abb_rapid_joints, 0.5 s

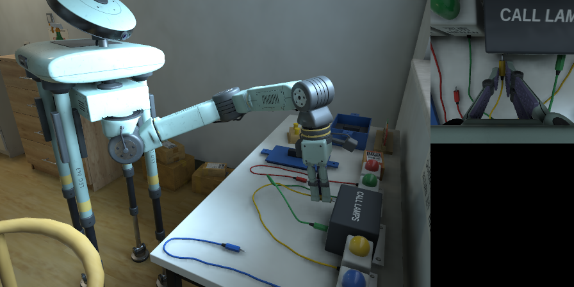R joints -63 108 77 75 83 97 -37, 798 240 55, 19 7 -98, 37 -93 0, 12. Torso joints 430. Base. Camera 1113 -359 466, -70 59 -40, 64 77 -1
MoveAbsJ [-62.7,107.6,77.0,75.2,82.9,97.0,-36.7], vmax, fine, tool0;
g_MoveTo 11.8;
Set_torso [430.4];
Set_base [0.0,0.0,0.0];

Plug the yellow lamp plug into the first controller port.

MoveAbsJ [-59.9,107.6,78.1,70.2,83.8,96.8,-34.2], vmax, fine, tool0;
g_MoveTo 0.0;
Set_base [-0.2,-0.1,0.0];
